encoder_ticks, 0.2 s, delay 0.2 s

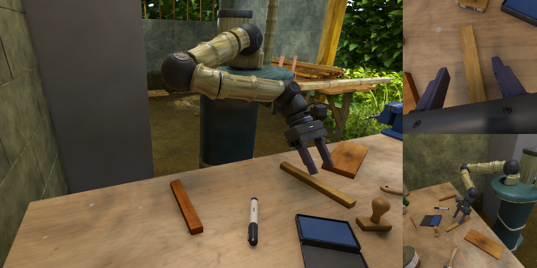R joints 54 99 67 138 -155 70 -102, 496 68 65, 62 22 -75, 34 -94 1, 61. Torso joints 839. Camera 961 -359 386, -90 19 -39, 20 98 1
2658,3178,2807,3621,290,2848,892,61,839

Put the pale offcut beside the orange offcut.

2655,3183,2800,3606,283,2837,890,61,839
